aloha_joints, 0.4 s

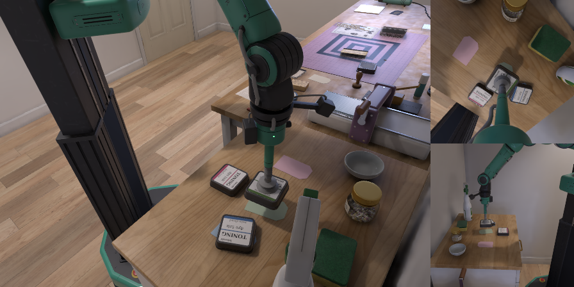R joints 52 62 14 64 0 40 -52, 383 -413 69, 0 0 -100, 0 -100 0, 0. Torso joints 904. Camera 281 -816 532, 1 77 -64, 99 -8 -8
[0.907, 1.087, 0.244, 1.124, -0.002, 0.692, -0.907, 0.00, 0.904]

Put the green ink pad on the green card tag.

[0.904, 1.177, 0.237, 1.054, -0.002, 0.679, -0.904, 0.00, 0.904]
